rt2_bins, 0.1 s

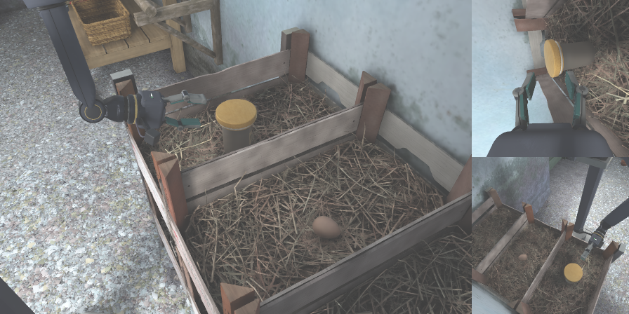R 506 164 662, 94 -14 -30, -30 4 -95, 55. Camera 278 -504 1200, 31 64 -70, 89 -46 -3

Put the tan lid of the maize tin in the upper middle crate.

0 134 128 124 128 128 128 108
